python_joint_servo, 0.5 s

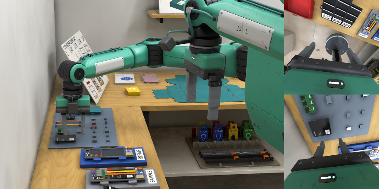R joints 85 56 -88 85 88 -87 128, 646 -409 61, 0 1 -100, -99 16 1, 49. L joints 126 48 -95 116 121 -99 69, 449 202 333, 0 0 -100, 0 -100 0, 110. Torso joints 548. Camera 845 1102 649, -27 -92 -29, -96 28 1
right.servo_j([1.482, 0.978, -1.535, 1.479, 1.532, -1.526, 2.236])
right.gripper.move(0.049)
left.servo_j([2.197, 0.845, -1.653, 2.021, 2.114, -1.736, 1.205])
left.gripper.move(0.110)
torso.move(0.548)

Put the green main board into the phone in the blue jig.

right.servo_j([1.477, 1.007, -1.527, 1.215, 1.541, -1.518, 1.942])
